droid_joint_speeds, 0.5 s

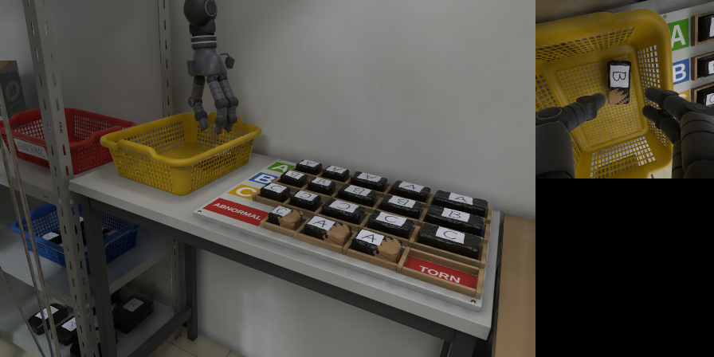R joints 88 19 -120 106 -71 -9 -82, 625 -80 110, -3 -17 -98, -19 -97 18, 57, tips 0 -40 176, 15 39 178, -15 39 178. Torso joints 892. Base. Camera -123 -772 398, 76 52 -39, 59 -81 5

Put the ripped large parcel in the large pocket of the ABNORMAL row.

[-0.14, -0.03, -0.06, -0.16, 0.11, -0.08, -0.14, 0.63, 0.000, 0.000, 0.000, 0.000, 0.000, 0.000, 0.000, 0.000, 0.000, -0.002, 0.000, 0.000, 0.000]
